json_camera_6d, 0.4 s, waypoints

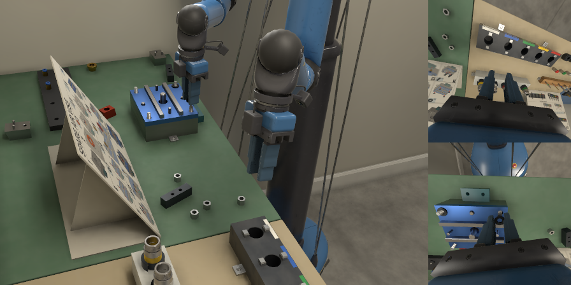R -64 -124 1457, -5 81 58, 54 51 -67, 21. L 85 52 988, -13 93 35, 49 36 -79, 24. Base. Camera 1711, 4 -82 -58
{"right": {"position": [-0.064, -0.124, 1.457], "rotation": [0.840, -0.283, 0.462, 0.540, 0.508, -0.670], "gripper": 0.021}, "left": {"position": [0.085, 0.052, 0.988], "rotation": [0.863, -0.070, 0.500, 0.488, 0.364, -0.793], "gripper": 0.024}, "base": [0.000, 0.000, 0.000]}

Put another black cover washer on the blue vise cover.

{"right": {"position": [-0.063, -0.118, 1.461], "rotation": [0.840, -0.285, 0.463, 0.542, 0.503, -0.673], "gripper": 0.011}, "left": {"position": [0.084, 0.051, 0.988], "rotation": [0.864, -0.070, 0.499, 0.488, 0.364, -0.793], "gripper": 0.024}, "base": [0.000, 0.000, 0.000]}
